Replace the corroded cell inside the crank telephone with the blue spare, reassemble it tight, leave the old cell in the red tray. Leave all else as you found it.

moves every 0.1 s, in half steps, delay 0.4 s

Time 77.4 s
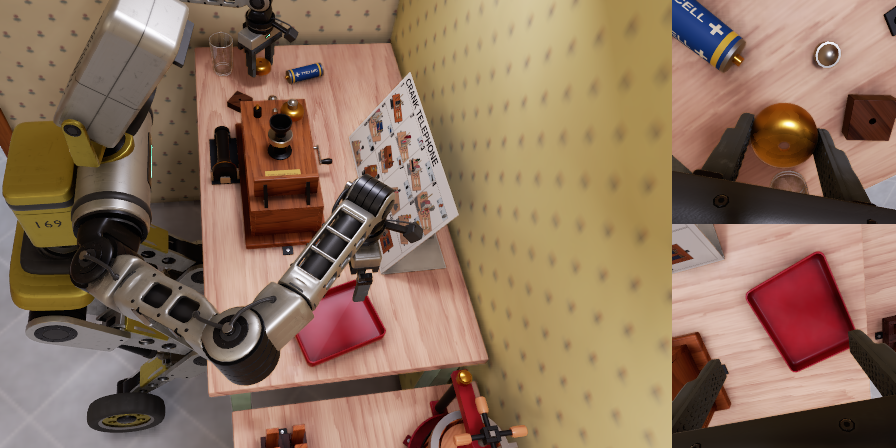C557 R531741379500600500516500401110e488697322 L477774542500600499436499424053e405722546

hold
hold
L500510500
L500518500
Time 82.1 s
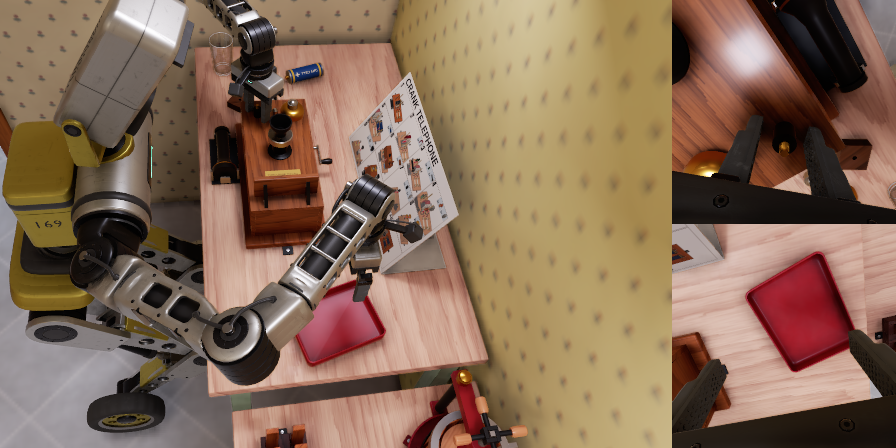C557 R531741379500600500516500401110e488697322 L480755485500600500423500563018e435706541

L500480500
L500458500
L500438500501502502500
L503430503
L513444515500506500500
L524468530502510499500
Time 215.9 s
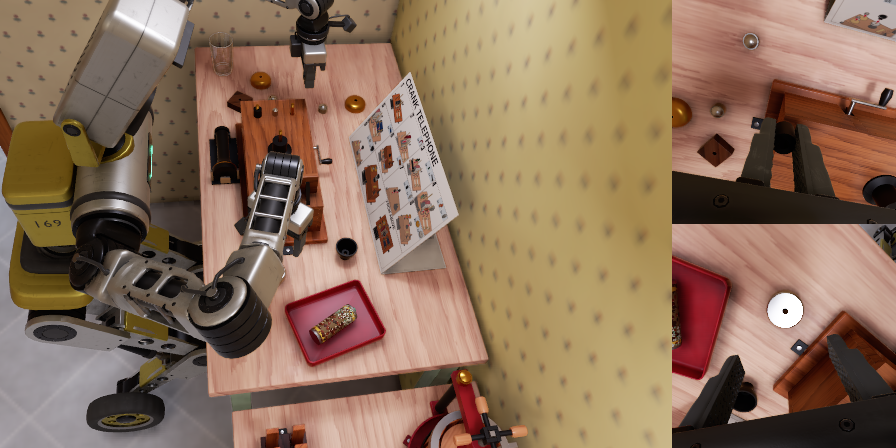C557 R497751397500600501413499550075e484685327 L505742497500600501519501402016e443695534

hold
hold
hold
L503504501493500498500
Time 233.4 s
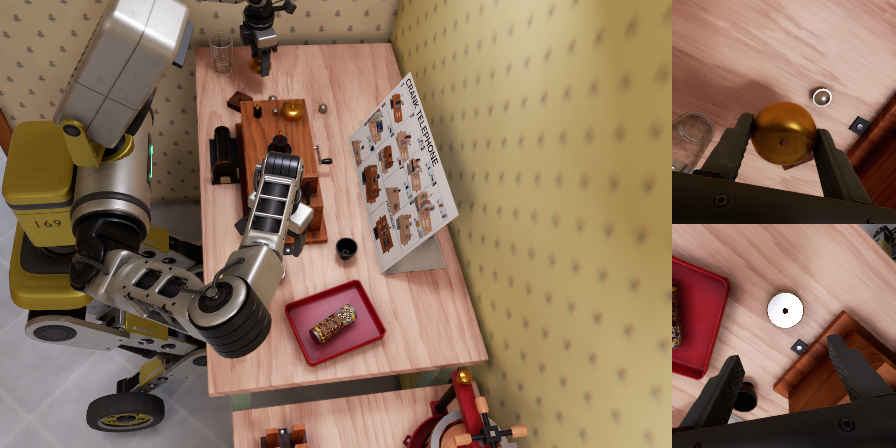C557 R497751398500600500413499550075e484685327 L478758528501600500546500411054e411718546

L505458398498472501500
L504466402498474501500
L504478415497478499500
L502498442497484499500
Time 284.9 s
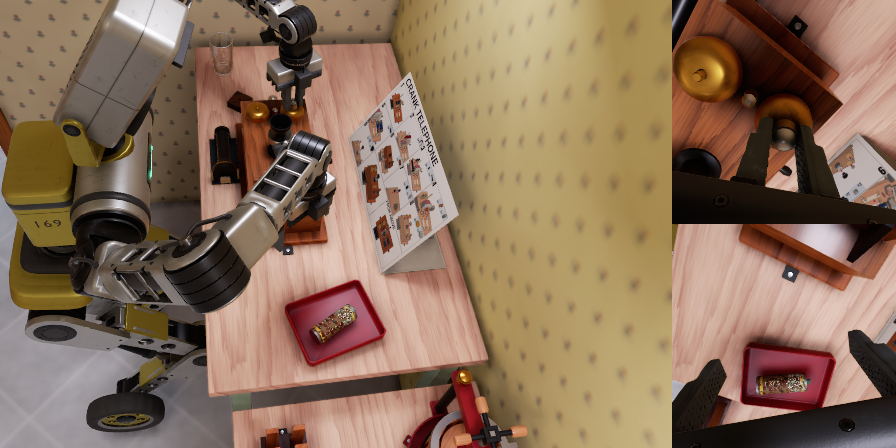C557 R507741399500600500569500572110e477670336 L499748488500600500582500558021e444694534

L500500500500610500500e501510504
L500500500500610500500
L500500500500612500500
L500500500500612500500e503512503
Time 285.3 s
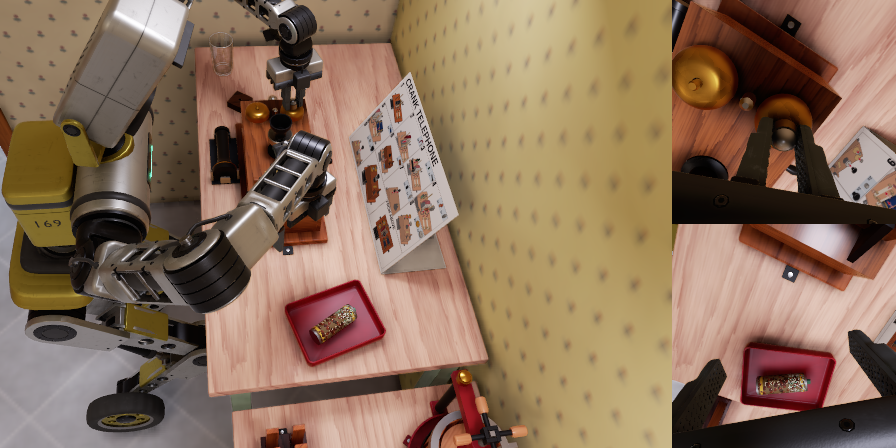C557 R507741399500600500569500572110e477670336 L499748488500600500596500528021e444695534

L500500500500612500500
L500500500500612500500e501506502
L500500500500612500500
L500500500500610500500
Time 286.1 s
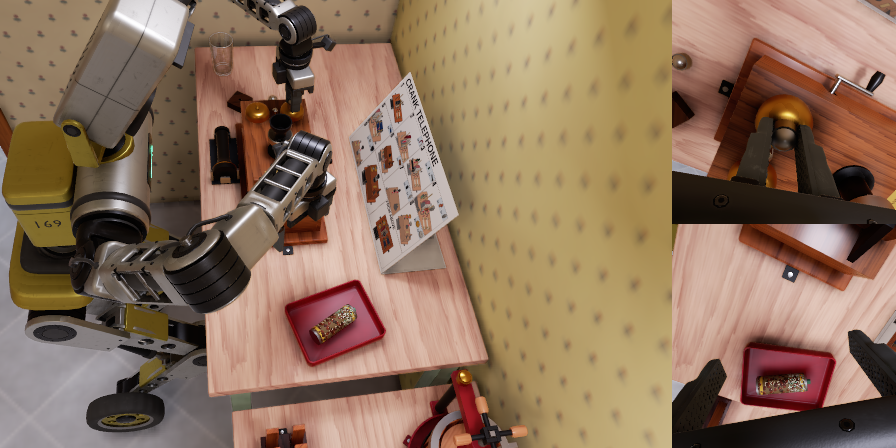C557 R507741399500600500569500572110e476670336 L499748488500600500519500402021e445700535

L500500500500612500500
L500500500500612500500e502504499
L500500500500612500500
L500500500500612500500
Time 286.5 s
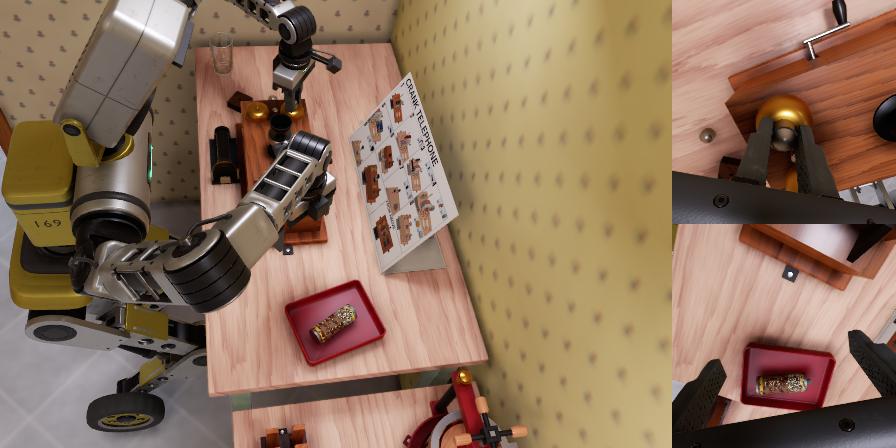C557 R507741399500600500569500572110e477670336 L499748488500600500440500420021e446702536

L500500500500610500500
L500500500500610500500e502504499
L500500500500612500500
L500500500500612500500
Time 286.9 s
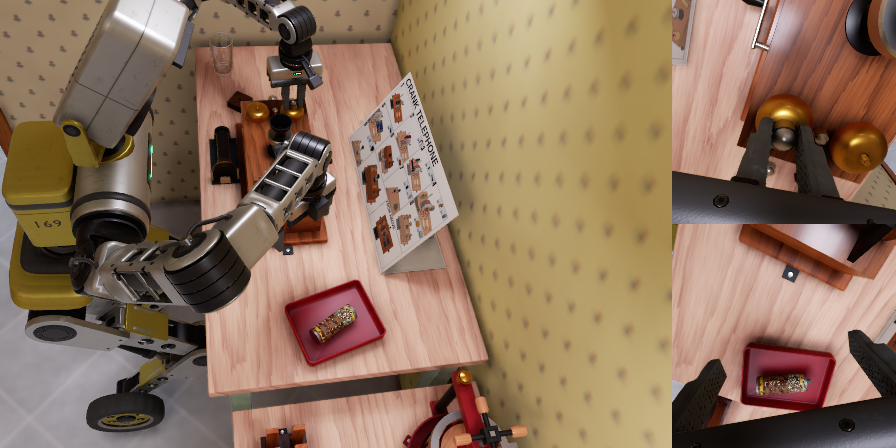C557 R507741399500600500569500572110e477670336 L499748488500600500400500491021e447704536

L500500500500612500500e503508501
L500500500500612500500
L500500500500612500500
L500500500500612500500e502504499
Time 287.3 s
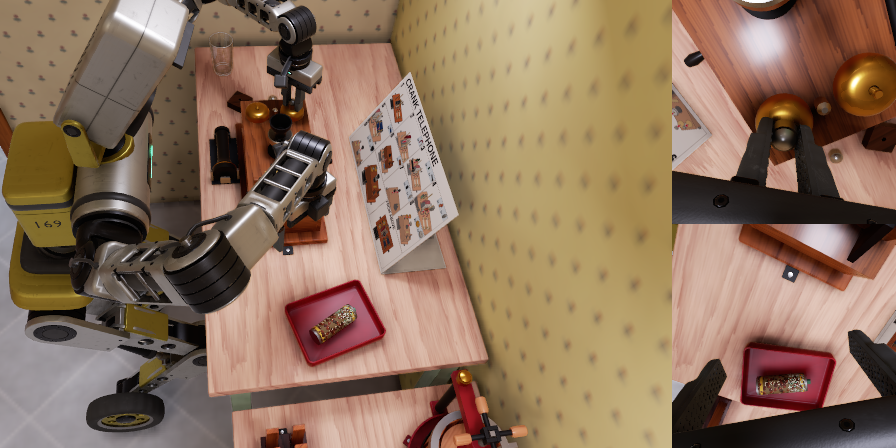C557 R507741399500600500569500572110e476670336 L499749488500600500426500568021e447706536

L500500500500612500500
L500500500500606500500
L500500500500576500500
L500500500500544500514
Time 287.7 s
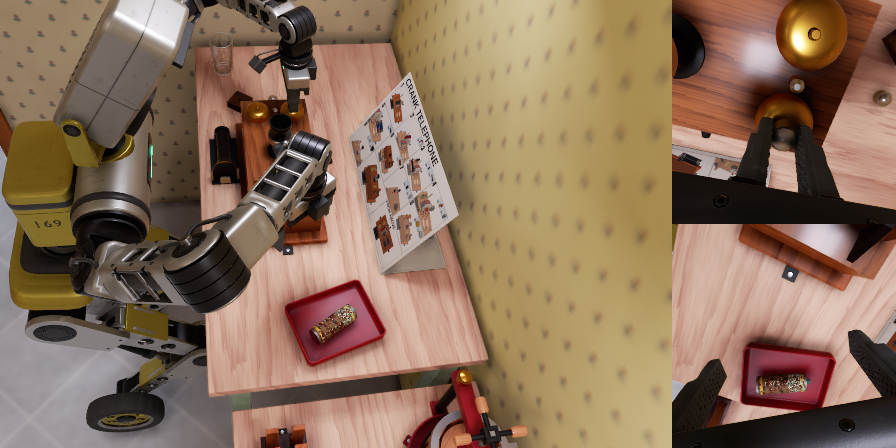C557 R507741399500600500569500572110e476670336 L499749488500600500501500600021e448707536

L500500500500520500500
hold
hold
L500498500500490500500
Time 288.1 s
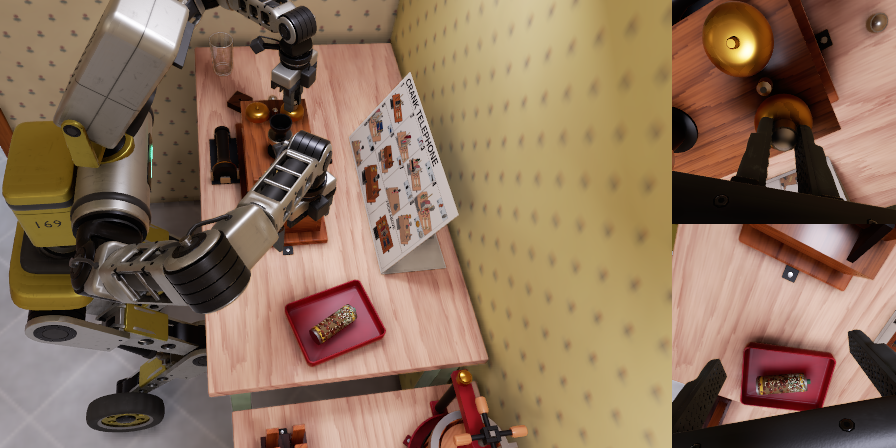C557 R507741399500600500569500572110e476670336 L499749488500600500556500583026e448709536

L500498500500452500500e496492501
L500500500500412500500
L500502500500394500500e496486499
L500500500500390500500
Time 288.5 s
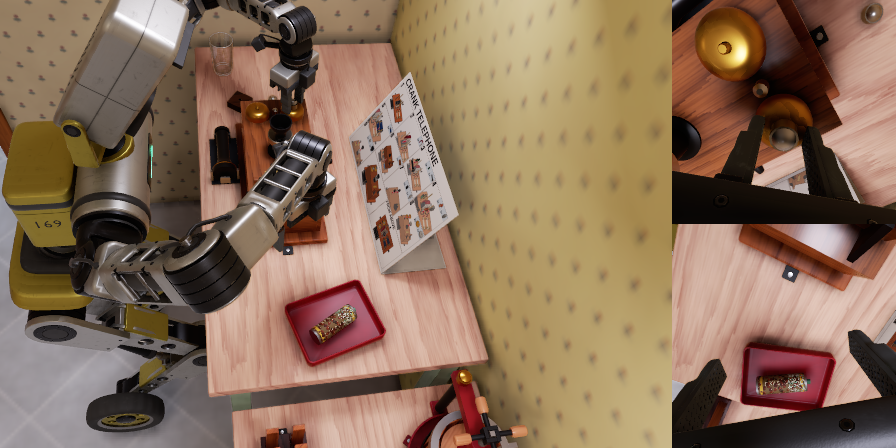C557 R507741399500600500569500572110e476670336 L499748488500600500556500583035e448709536

L500498500500388500500
L500500500500388500500
L500500500500388500500e497490499
L500500500500388500500
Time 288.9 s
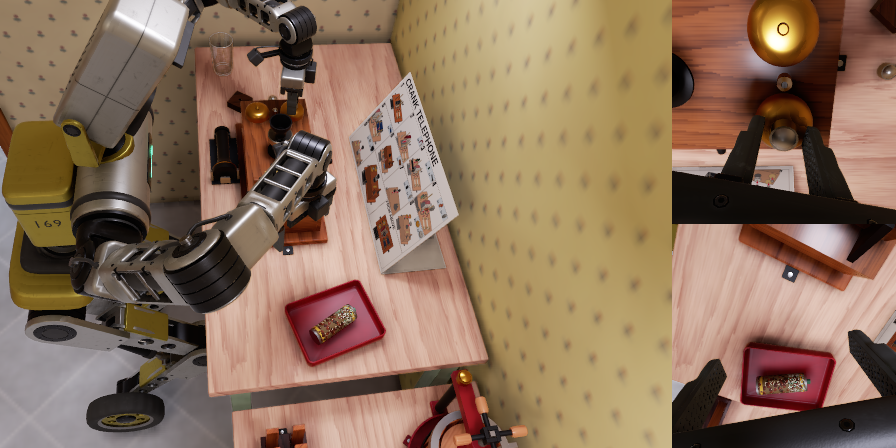C557 R507741399500600500569500572110e477670336 L499748488500600500487500599035e447706536

L500500500500390500500
L500500500500390500500e497490499
L500500500500388500500
L500500500500388500500
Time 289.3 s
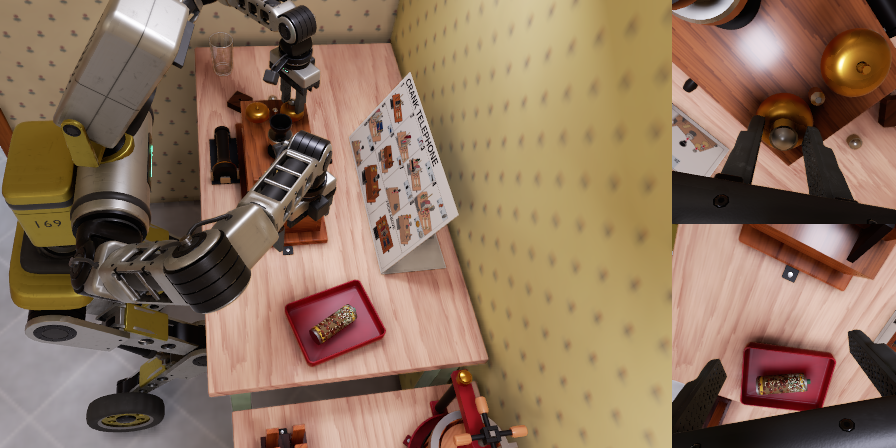C557 R507741399500600500569500572110e477670336 L499748488500600500417500556035e447705536

L500500500500388500500e501490496
L500500500500390500500
L500500500500390500500
L500502500500388500500e496488499
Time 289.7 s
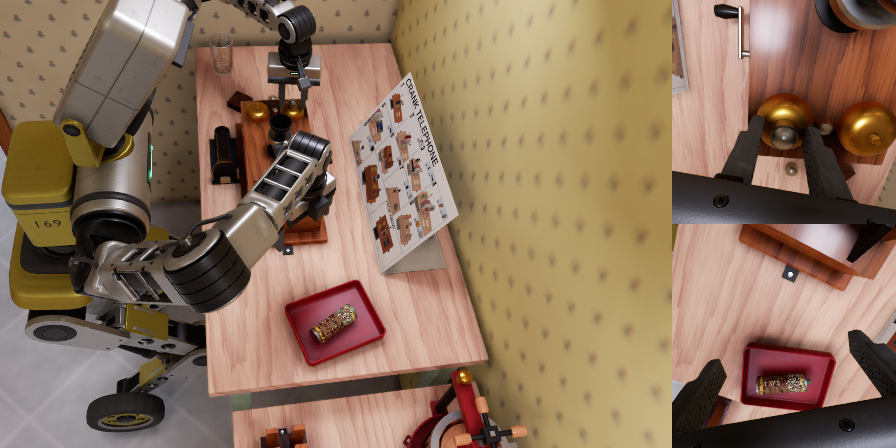C557 R507741399500600500569500572110e477670336 L499748488500600500403500477035e446704536

L500500500500388500500
L500498500498388501500
L500500500498388501500
L500500500500390500500e497486497
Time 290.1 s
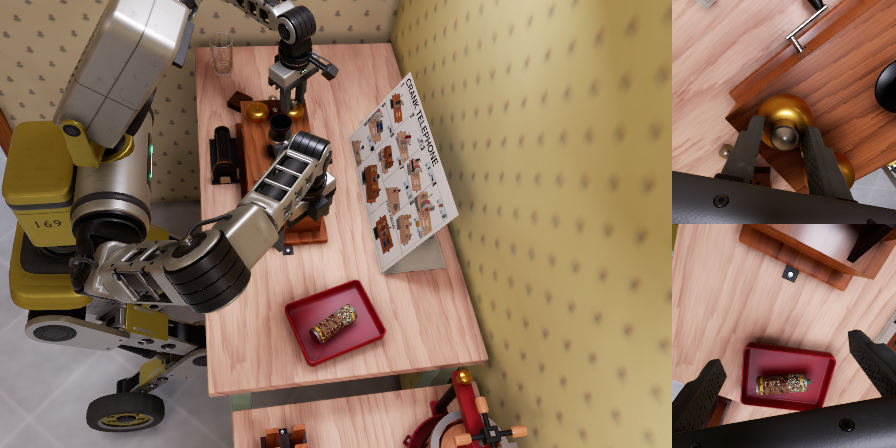C557 R507741399500600500569500572110e477670336 L499749488500600500452500413035e446701536

L500500500500390500500
L500500500500388500500
L500500500500388500500e497488497
L500500500500388500500
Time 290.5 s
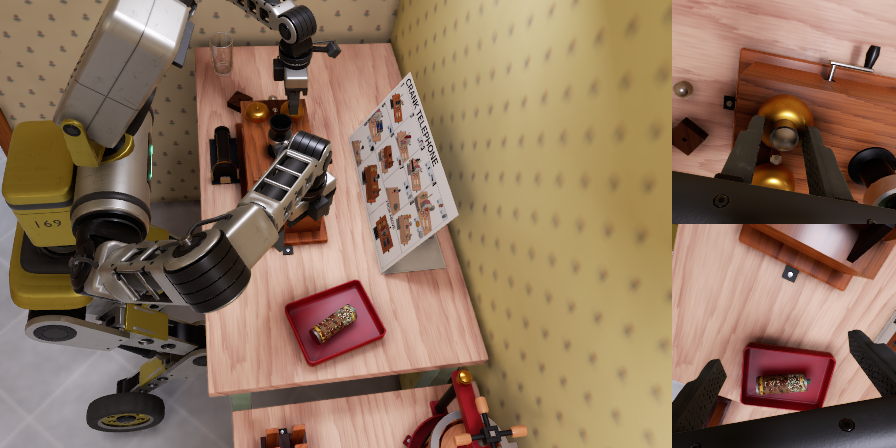C557 R507741399500600500569500572110e477670336 L499748488500600500532500405035e445699535

L500500500500390500500
L500500500500390500500e497488497
L500500500500388500500
L500500500500394500500
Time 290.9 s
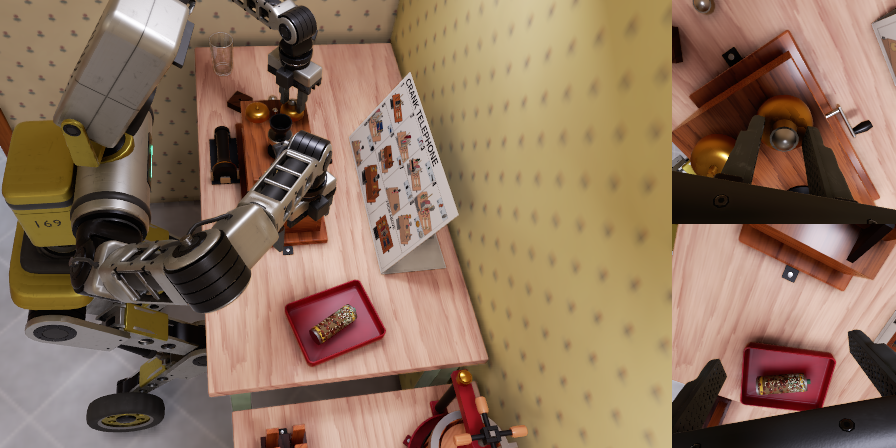C557 R507741399500600500569500572110e477670336 L499748488500600500592500460035e445697535

L500500500500424500500e497490497
L500498500499456498465
L500500500500480500500
L500500500500492500500
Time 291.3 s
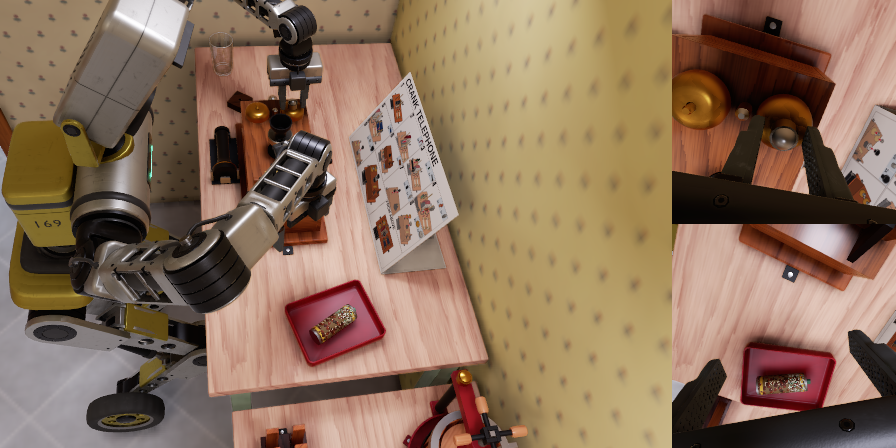C557 R507741399500600500569500572110e477670336 L499749488500600500592500539035e444695534

hold
hold
hold
hold
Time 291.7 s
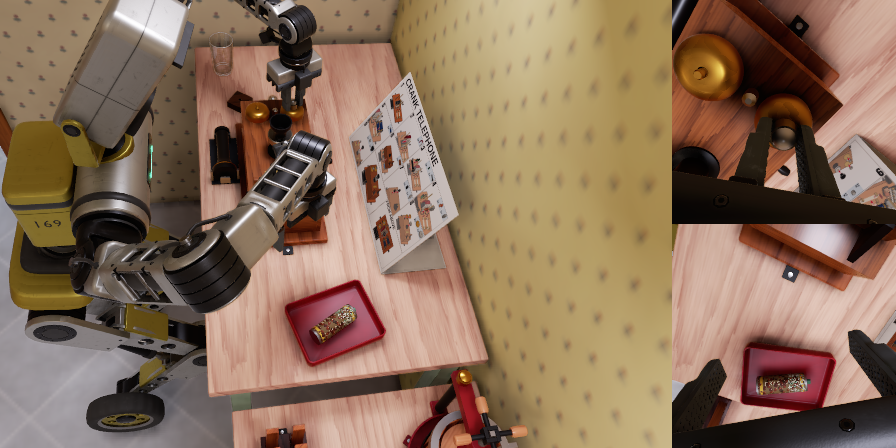C557 R507741399500600500569500572110e476670336 L499748488500600500581500558022e444694534

L500500500500544500500
L500500500500588500500
L500500500500604500500e503508501
L500500500500604500500
L500500500500604500500
L500500500500606500500e503508503
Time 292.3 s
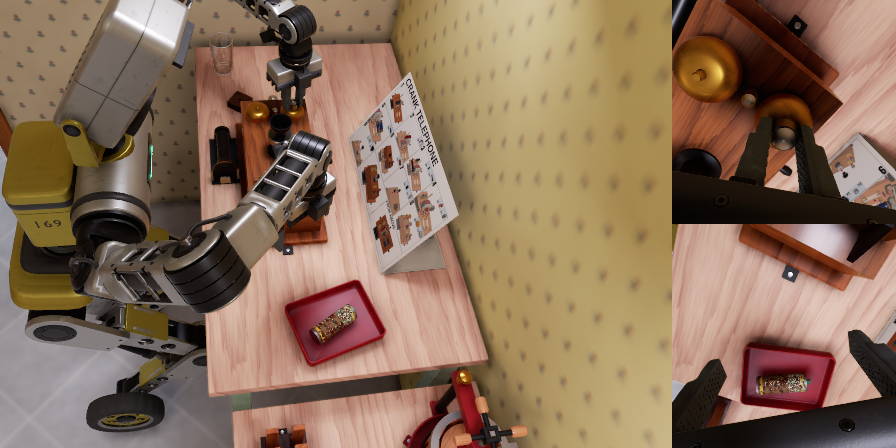C557 R507741399500600500569500572110e476670336 L499748488500600500592500539022e444695534

L500500500500606500500
L500500500500604500500
L500500500500604500500
L500500500500606500500e501506502
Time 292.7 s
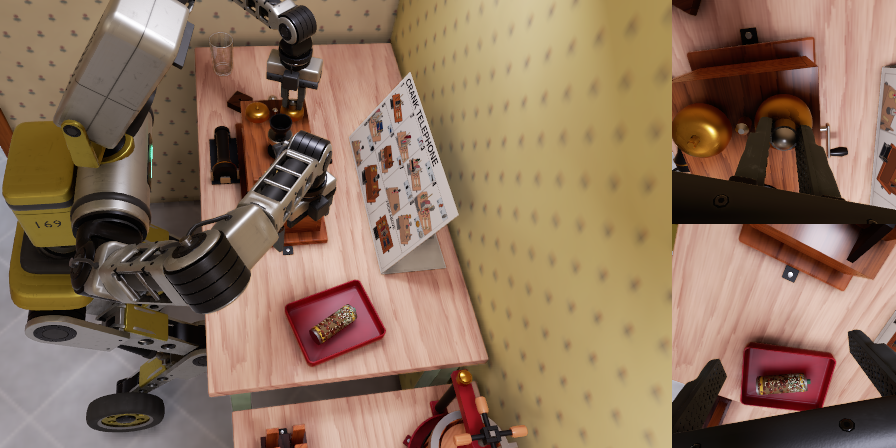C557 R507741399500600500569500572110e476670336 L499748488500600500593500463022e445697535

L500500500500606500500
L500500500500604500500
L500500500500604500500
L500500500500606500500e501506502
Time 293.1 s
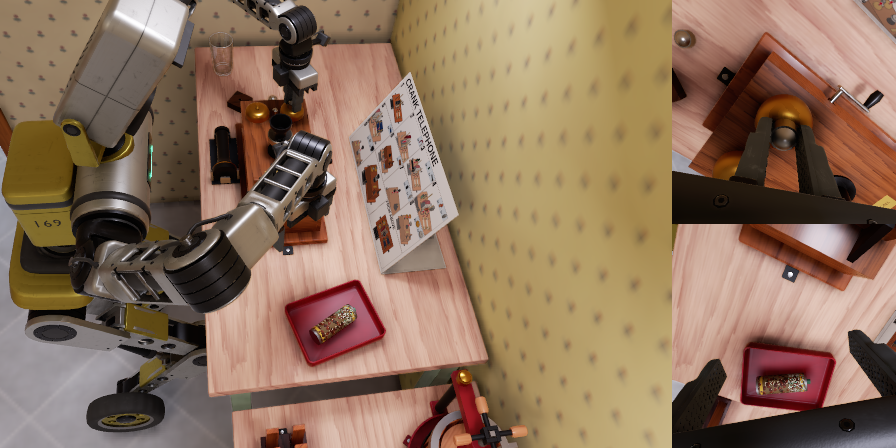C557 R507741399500600500569500572110e477670336 L499748488500600500539500408022e445700535

L500500500500606500500
L500500500500604500500
L500500500500604500500e501506502
L500500500500606500500
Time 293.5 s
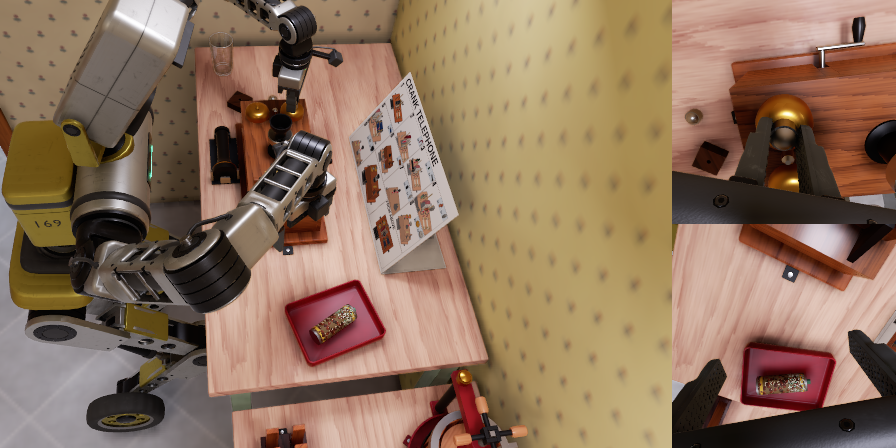C557 R507741399500600500569500572110e477670336 L499748488500600500463500407022e446702536

L500500500500606500500
L500500500500604500500
L500500500500604500500e502504499
L500500500500606500500
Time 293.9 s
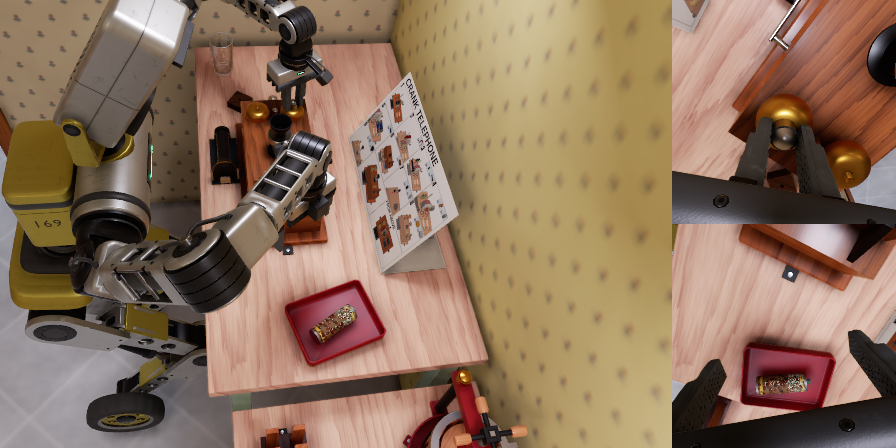C557 R507741399500600500569500572110e477670336 L499749488500600500408500461022e447703536

L500500500500606500500
L500500500500604500500e501506502
L500500500500604500500
L500500500500606500500
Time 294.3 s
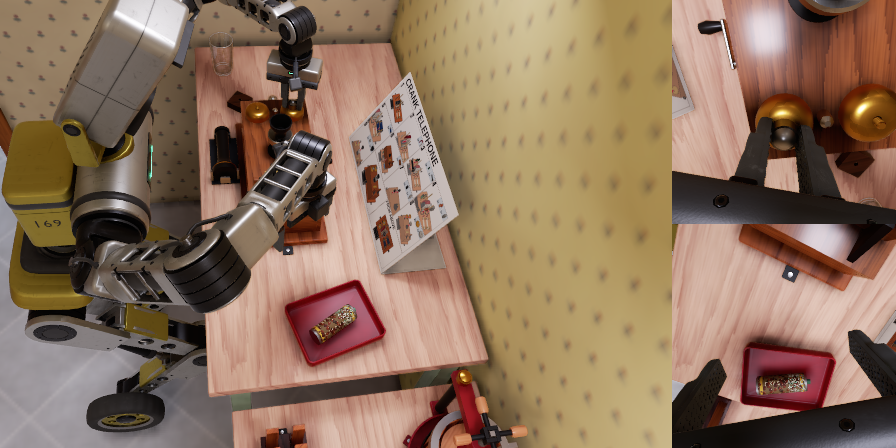C557 R507741399500600500569500572110e477670336 L499749488500600500407500537022e447705536

L500500500500606500500e502504499
L500500500500600500500
L500500500500574500500
L500500500500544500500
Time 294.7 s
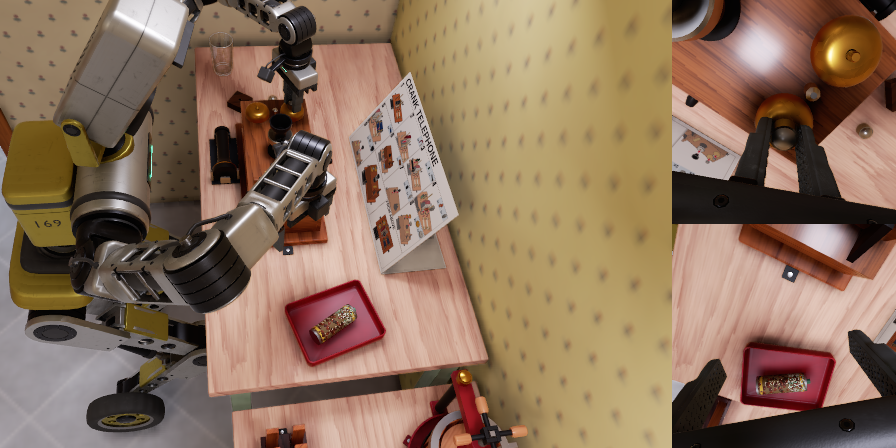C557 R507741399500600500569500572110e477670336 L499749488500600500461500592022e448707536

L500500500500520500500
hold
hold
L500500500500526500500
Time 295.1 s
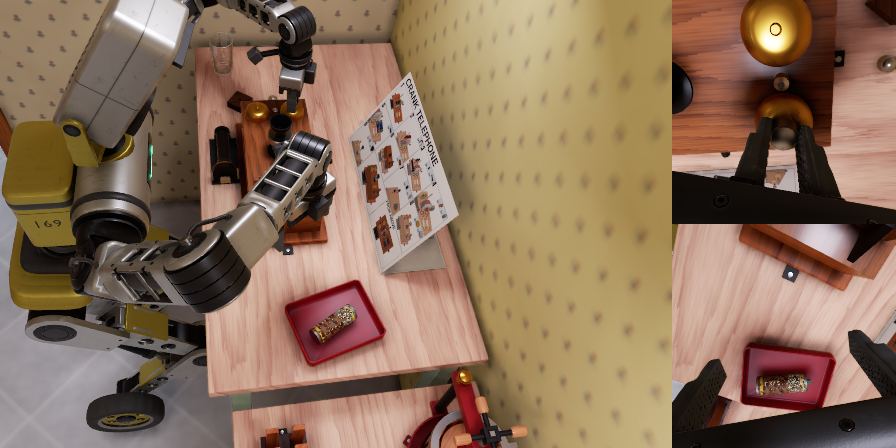C557 R507741399500600500569500572110e477670336 L499749488500600500522500598022e448708536

L500500500500548500500
L500500500500538500500
hold
L500500500500506500500
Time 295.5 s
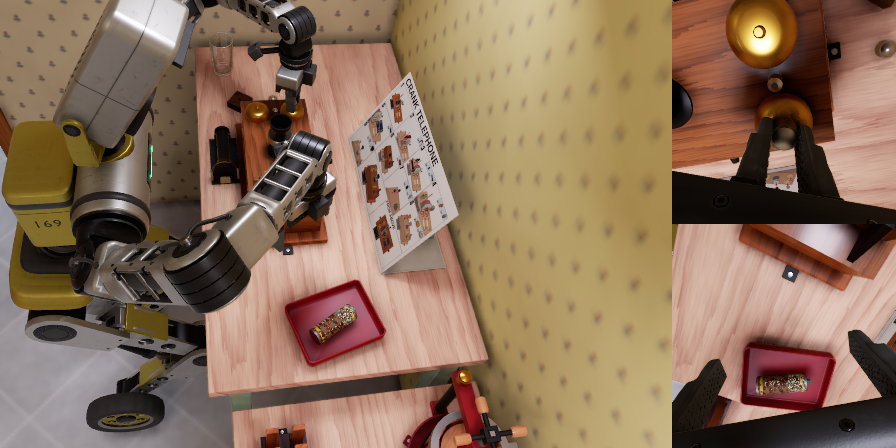C557 R507741399500600500569500572110e477670336 L499749488500600500529500596021e448708536

hold
L500500500500504500514
hold
L500500500500504500500
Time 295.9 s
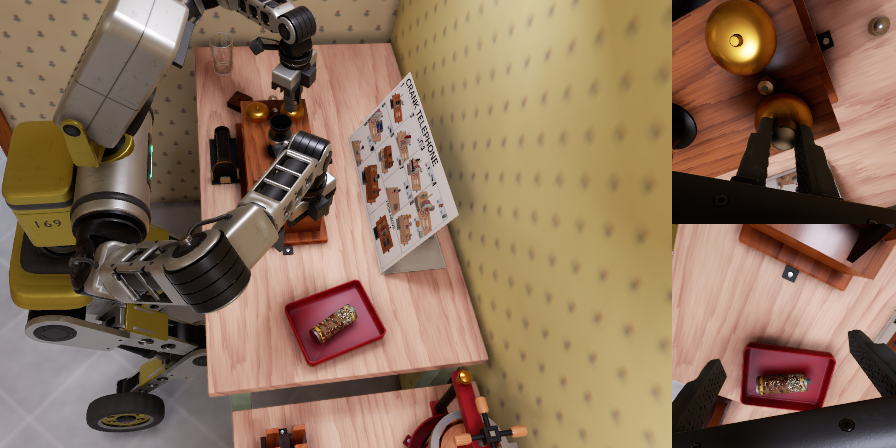C557 R507741399500600500569500572110e477670336 L499749488500600500547500588021e448709536

hold
L500496500
L500476500
L499456503500496500507e500474494
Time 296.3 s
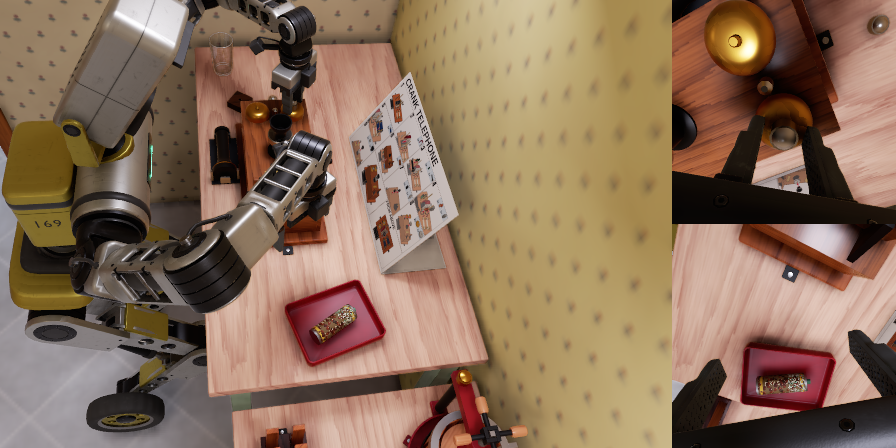C557 R507741399500600500569500572110e477670336 L499749488500600500549500587035e448709536

L495454512500474500500
L493464523500450500500
L488480540500434500500
L484494549500428500500
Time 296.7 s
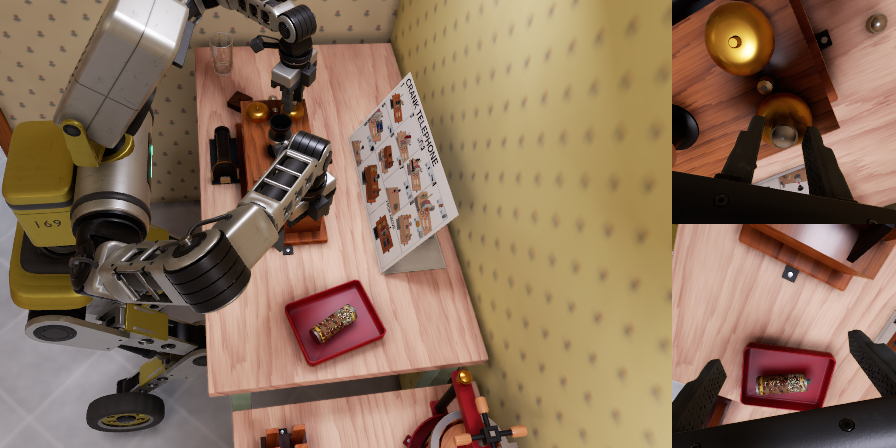C557 R507741399500600500569500572110e477670336 L499745488500600500549500587035e448706536

L481504552500426500500
L481508552500424500500
L481512552500424500500e456510519
L481516552501424502500e459508515
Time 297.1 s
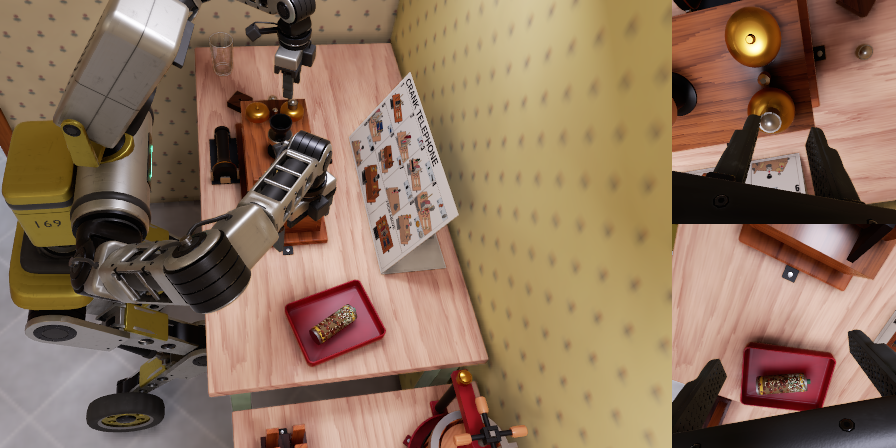C557 R507741399500600500569500572110e477670336 L497739494500600500512500599042e443705538

L482518550500424500500
L484522547500426500500
L484530543500426500500
L488536540500424500500
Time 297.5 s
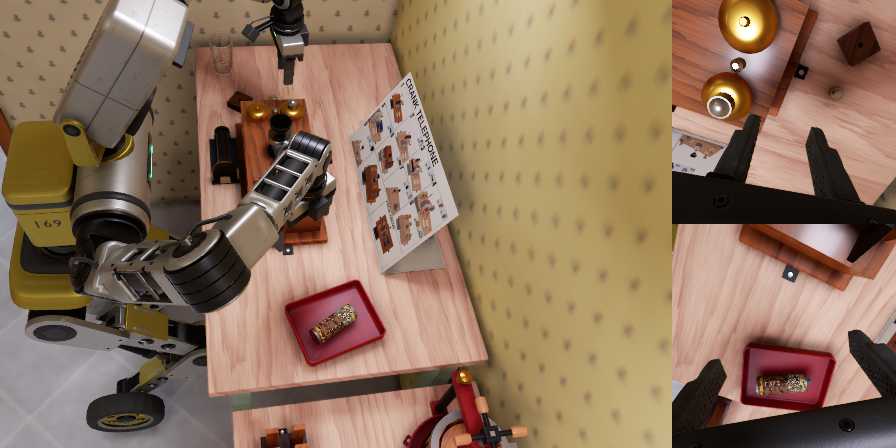C557 R507741399500600500569500572110e477670336 L493741506500600500457500590042e433708542

L488542535500424500500
L489546531501424502500
L491548524501426502500
L494552519500426500500
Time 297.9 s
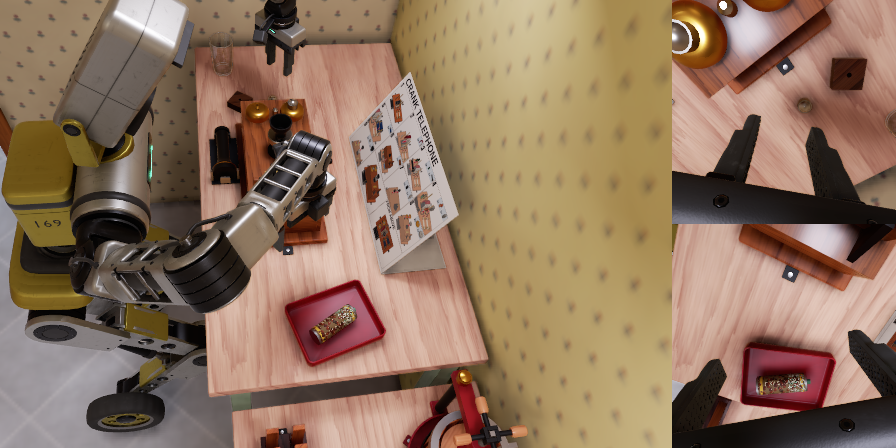C557 R507741399500600500569500572110e477670336 L490746515500600500415501553042e426712545

L494554514500424500500
L495554512500424500500
L499554509502424499500
L498554507500426500500
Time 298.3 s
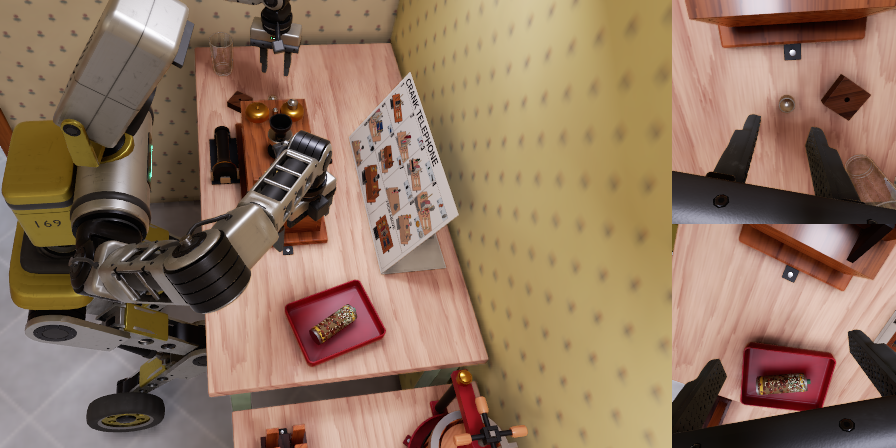C557 R507741399500600500569500572110e477670336 L487757522500600500400500499042e420716546

L499550504500432500500
Re500502500 L499542503500442500500e496500501
L500524500500466500500
hold
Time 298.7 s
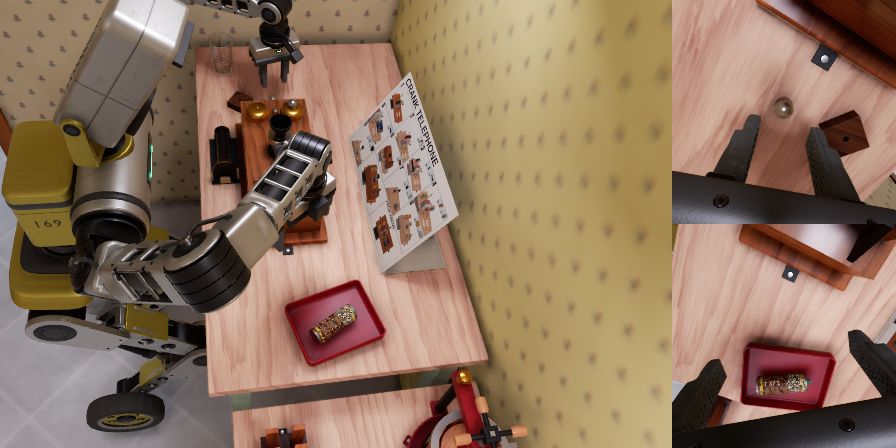C557 R507741399500600500569500572110e477670336 L487769524500600500416500445042e418719546

hold
hold
L499512498
L499526498
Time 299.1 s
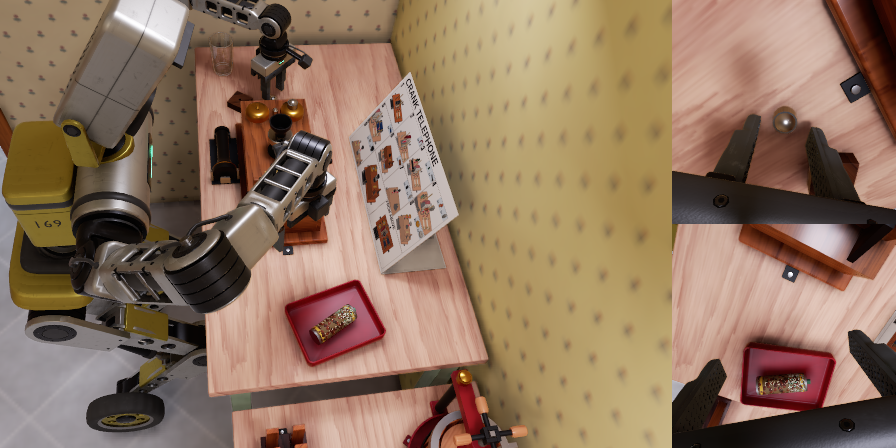C557 R507741399500600500569500572110e477670336 L486776525500600500440500420042e418719546

L500530500
L500526500
L500518500
L500510500
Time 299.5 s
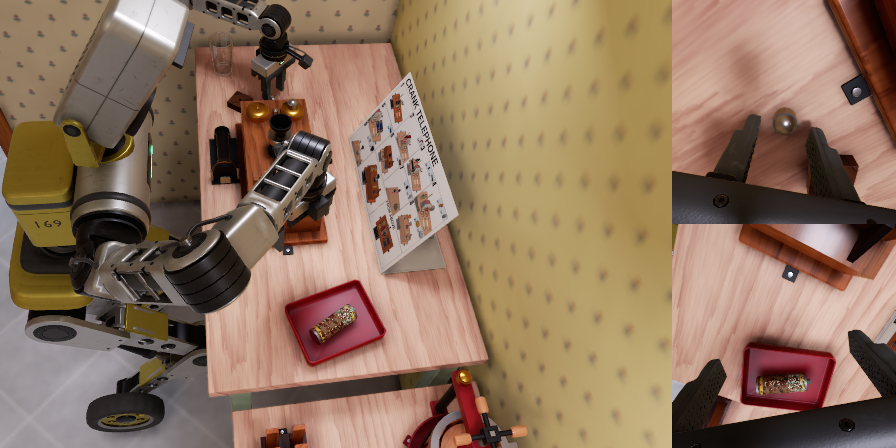C557 R507741399500600500569500572110e477670336 L486778524500600500440500420042e418720546

hold
hold
L500500500500500500460
L500500500500500500460
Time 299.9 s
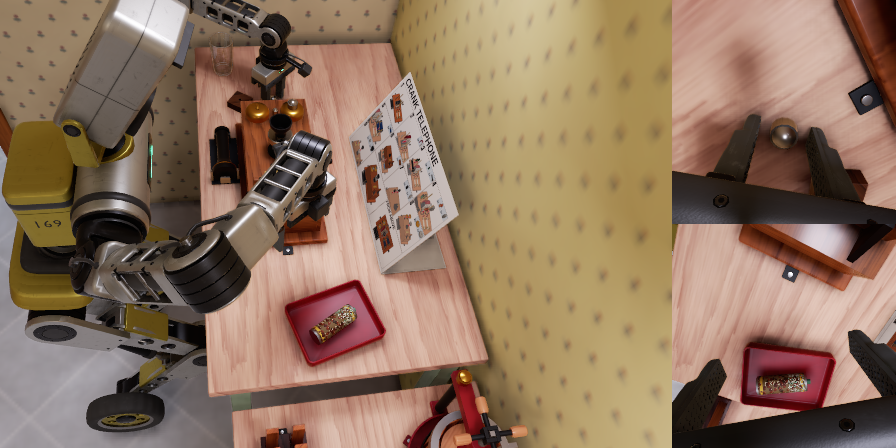C557 R507741399500600500569500572110e477670336 L486782524500600500440500420042e418720546

L500500500500500500470
hold
hold
hold
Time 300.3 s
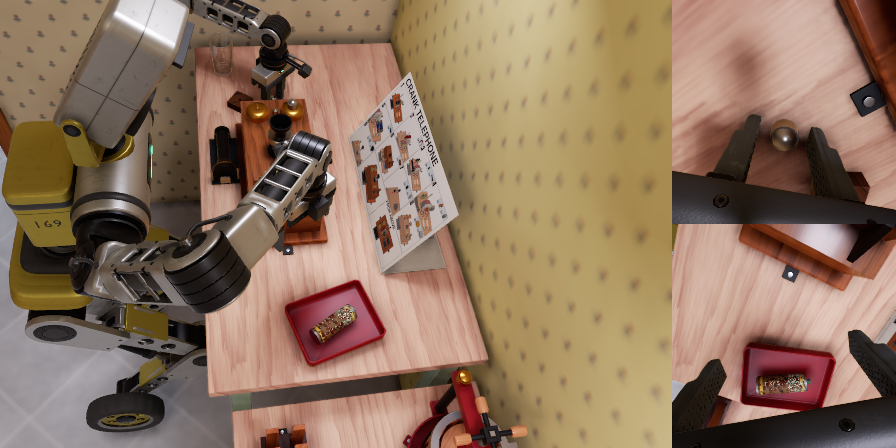C557 R507741399500600500569500572110e477670336 L486783524500600500440500420021e418720546

L500478500500492500500
L499456496500482500500
L498444486500460500500
L496444476500438500500
L495446470500428500500
L493448466500426500500
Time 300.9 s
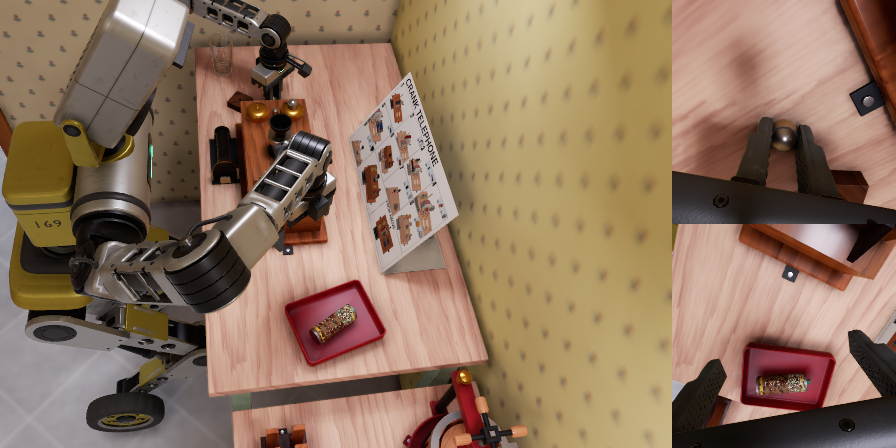C557 R507741399500600500569500572110e477670336 L486780524500600500443500418021e418720546

L494450462500426500500
L493452460500426500500e514482498
L493452460498426501500e514480498
L493452460498426501500e516480497
